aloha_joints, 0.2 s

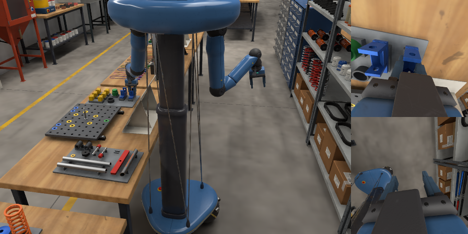R joints 51 -1 130 0 -114 -51, 302 -492 265, 16 -20 -97, -2 -98 20, 67. L joints 28 25 56 0 -81 -29, 514 451 51, 0 0 -100, -1 -100 0, 31. Torso joints 811. Base. Camera -1573 -298 1028, 86 17 -48, 18 -98 -2
[0.497, 0.432, 0.982, -0.003, -1.413, -0.505, 0.33, 0.896, -0.026, 2.273, 0.001, -1.992, -0.896, 0.71, 0.811, 0.000, 0.000, 0.000]

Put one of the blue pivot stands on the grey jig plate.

[0.510, 0.396, 1.133, -0.003, -1.526, -0.519, 0.20, 0.899, -0.026, 2.273, 0.003, -1.992, -0.898, 0.71, 0.811, 0.000, 0.000, 0.000]
